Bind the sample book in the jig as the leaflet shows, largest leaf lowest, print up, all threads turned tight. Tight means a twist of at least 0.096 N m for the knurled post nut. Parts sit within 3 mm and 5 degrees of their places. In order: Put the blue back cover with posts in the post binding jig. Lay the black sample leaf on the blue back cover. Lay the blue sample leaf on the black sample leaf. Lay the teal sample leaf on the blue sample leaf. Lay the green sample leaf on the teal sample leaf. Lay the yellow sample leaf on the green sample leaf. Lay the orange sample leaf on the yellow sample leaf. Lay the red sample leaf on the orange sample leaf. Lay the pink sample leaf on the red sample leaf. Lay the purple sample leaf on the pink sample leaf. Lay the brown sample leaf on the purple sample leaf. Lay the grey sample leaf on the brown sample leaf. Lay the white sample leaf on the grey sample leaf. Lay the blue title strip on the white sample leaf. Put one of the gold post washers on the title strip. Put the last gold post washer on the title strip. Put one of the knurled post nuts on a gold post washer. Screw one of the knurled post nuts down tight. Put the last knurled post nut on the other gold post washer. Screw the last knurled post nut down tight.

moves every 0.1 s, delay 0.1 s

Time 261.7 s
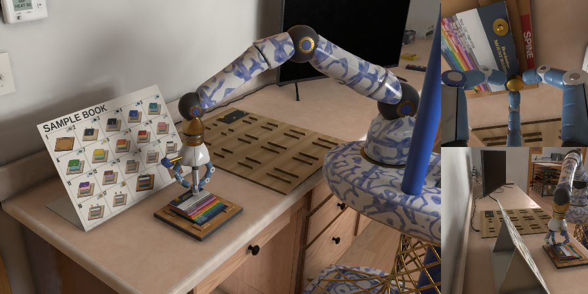C527 R480672521500600501467499595026t500479632i519510632m482510632e550574542

R500500501500448499500
R500500500499449500500
R500500500499448500500
R500500500500448500500
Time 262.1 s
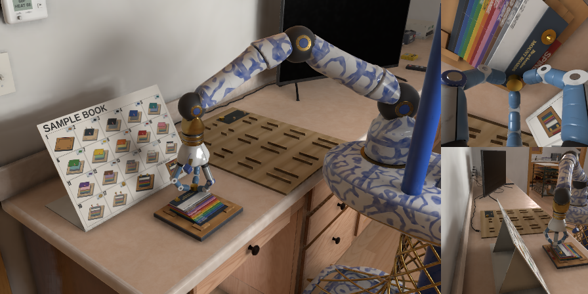C527 R480672521500600500410500543028t500478632i519511633m482511633e549576547

R500500500500449499500
R500500500500448499500e497507513
R500500500500448500500
R500499500500449500500
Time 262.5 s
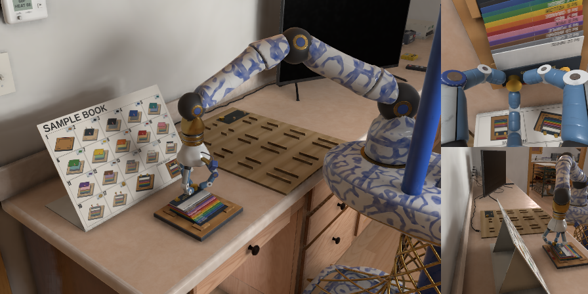C527 R480672521500600500403500476028t500478632i519511633m482511633e548578551

R500500499500448500500
R500500500500448500500
R501500500500447500500
R500500500500447500500e498509512
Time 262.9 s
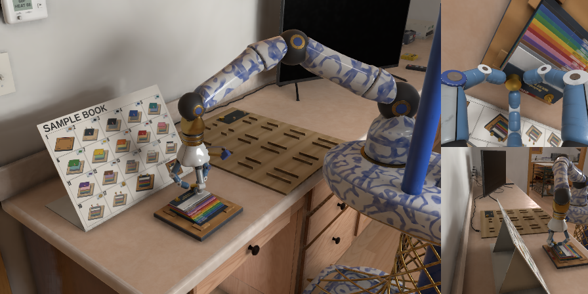C527 R480672521500600500456500410028t500478632i519511633m482511633e548581556

R500499500500448500500
R500500500500449499500
R500500499500449500500
R500500500500448500500
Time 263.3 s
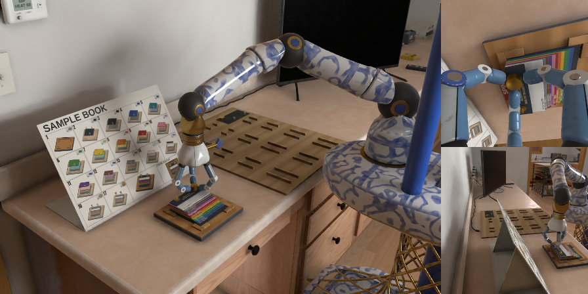C527 R480672521500600500533500406028t500478632i519511633m482511633e547585560

R500499501500448500500
R500499500500448500500e499509509
R500500500500449500500
R500500500500451500500
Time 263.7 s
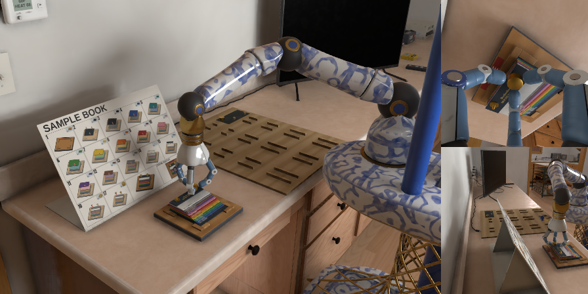C527 R480672521500600500585500447028t500478632i519511633m482511633e546587562

R500500500500469500500
hold
hold
R501500500
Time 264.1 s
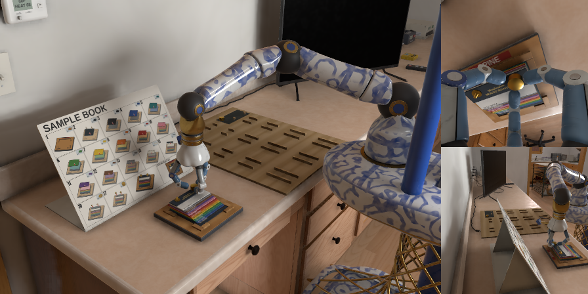C527 R480672521500600500600500492028t500478632i519511633m482511633e546589564

hold
Rt500503500i498499500m503499500
R500500500500502500500t500505500i496498500m505497500
R500500500500504500500t500505500i496498500
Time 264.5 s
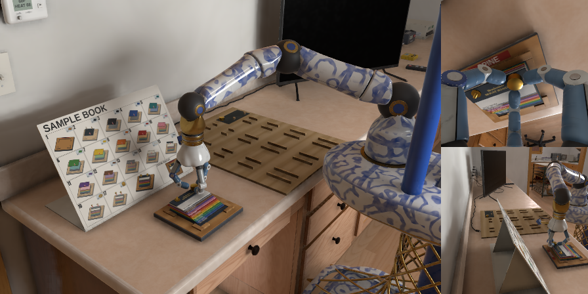C527 R480672521500600500600500491027t500479632i519511633m482510633e546589564

R500500500500507500500t500504500i496498500m505497500
R500500500500512500500t500499500i499500500m501500500
R500500499500520500500t500503497i494496496m506496495
R500501499500529500500t500508494i488493491m512493490
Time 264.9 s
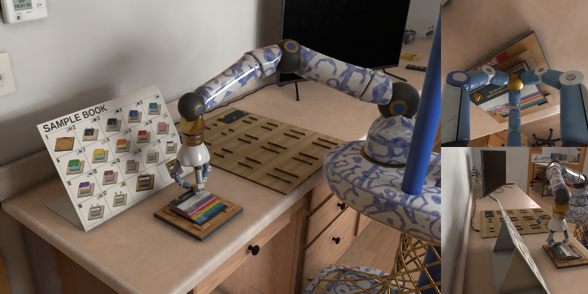C527 R480673521500600500598500480019t500482633i516509633m486509634e546588563

R500501499500540501500t500511493i484491488m515490488e501496497
R500500500500550501500
R500500500500554500500i485493489m513492490
R500500500500554499500
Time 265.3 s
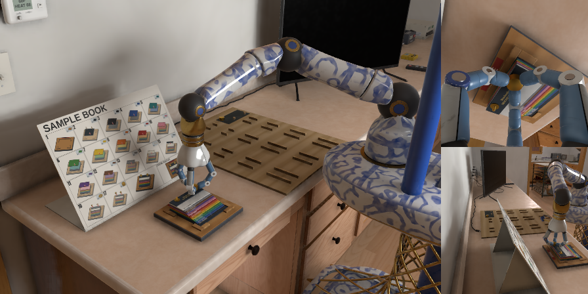C527 R480673521499600500563501423016t500483631i515508632m488507631e547585561

R500500500500554500500
R500500500500554500500
R500500500500554500500e501495493
R499500500500555500500
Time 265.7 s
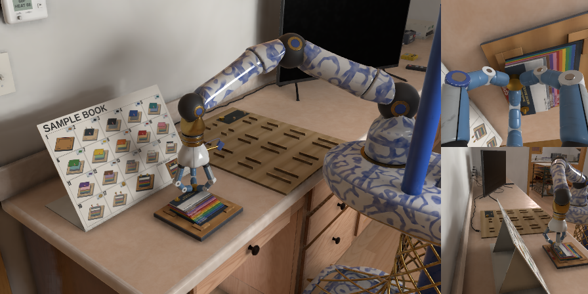C527 R480673521500600500497500400016t500483631i515508632m488508631e547583557

R500500501500555500500
R500500501500554500500
R500500501500555500500
R500500500500552501500
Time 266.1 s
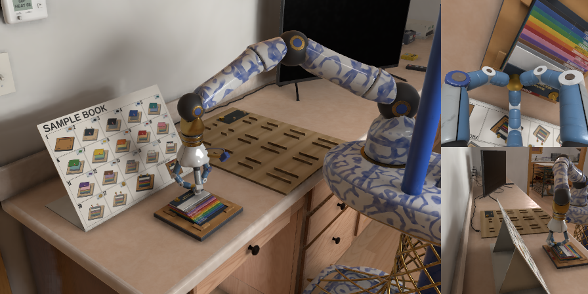C527 R480673521500600500418500442016t500483631i515508632m488508631e548579552

R500500500500543501500
R500500501500533500500m513491491
R500500501500528500500e500499497
R500500501500528500500
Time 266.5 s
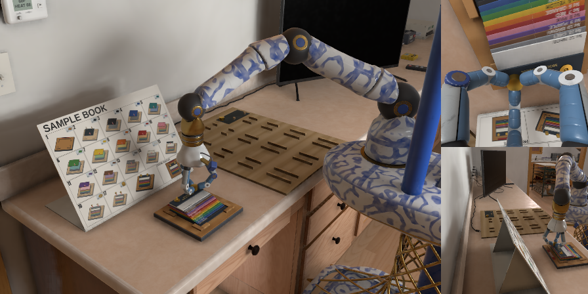C527 R480673522500600500400500499016t500483631i515508632m488507631e549578549

R500500501500528500500
R500500500500527501500
R500500500500527501500
R500500500500527500500
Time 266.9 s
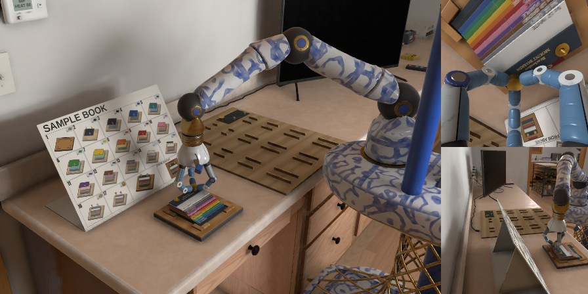C527 R480673522500600500406500535016t500483631i515508632m488507632e549577547

R500500500500528500500
R500500500500527500500
R500500500500520500500i483495489m511489490
R500500500500513500500
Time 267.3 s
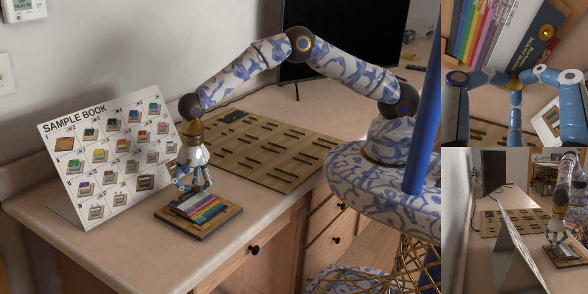C527 R480673522500600500428500570017t500483631i517505632m489509632e549576545

R500500500500510500500
R500500500500497500500i482498489m510487490
hold
hold
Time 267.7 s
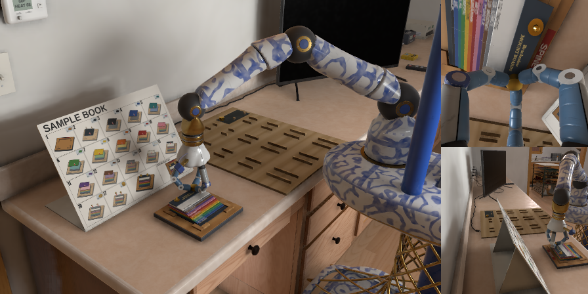C527 R480673522500600500436500577016t500483631i516506632m489509632e549575544

hold
hold
R500500500500498500500t500507496i489497494m508492494
R500500500500494500500t500502499i497499499m502498499
R500500501500490500500t500499500i501500500m500501500
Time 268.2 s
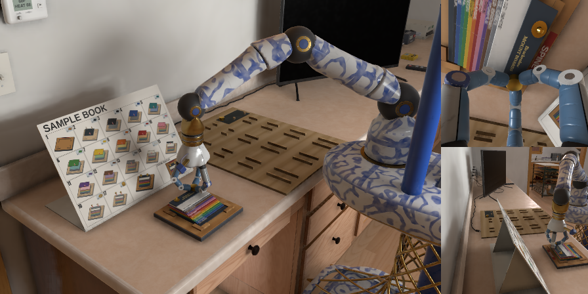C527 R480673522500600500433500574016t500483632i516506632m488509632e549575544

R500500500500488500500t500499500i501500500m499501500
R500499500500489500500t500498500i501501500m499501500
R500498500500490500500t500498500i502501500m498501500
R500493500500491500500t500494500i505503499m493503499
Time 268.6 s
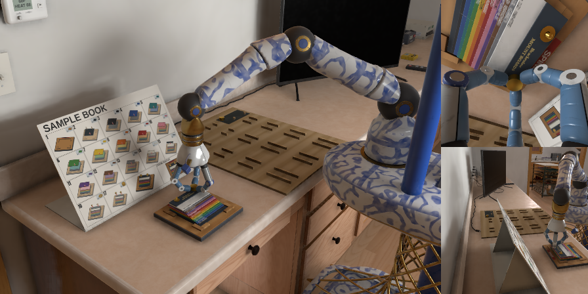C527 R480673522500600500421500561021t500481632i518507632m486510633e549576545

R500487500500492500500t500495500i504504500m493502500
R500483501500499500500t500497500i502503500
R500483501500506500500i500502501
R501484500500509500500
